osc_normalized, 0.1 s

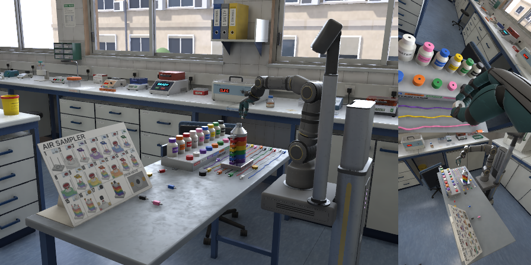R 428 -160 227, 9 12 -99, 82 -57 1, 10, tips 12 26 105, 17 48 105, 3 49 105. Base. Camera -364 1621 606, 50 -84 -24, -86 -51 1

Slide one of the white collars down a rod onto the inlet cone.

[-0.084, 0.115, 0.006, 0.001, -0.001, 0.128, 1.00, 0.000, 0.000, 0.000, 0.000, 0.000, 0.000, 0.000, 0.000, 0.000, 0.000, 0.000, 0.000]
